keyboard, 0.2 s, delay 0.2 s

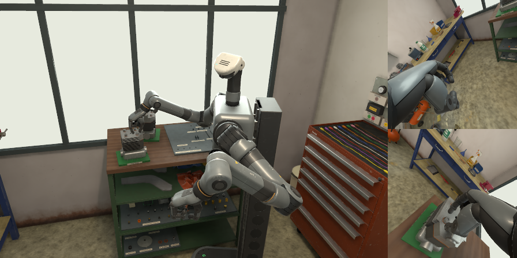R -330 759 1569, -4 100 7, -93 -2 -36, 13, tips 17 26 124, 25 66 125, 6 44 75, -13 40 66. L -18 673 739, 0 100 0, 97 0 -25, 10, tips 18 -28 107, 26 -65 109, 6 -44 75, -13 -40 67. Camera 957, 1 43 90, 100 -2 0

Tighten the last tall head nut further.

R> f1
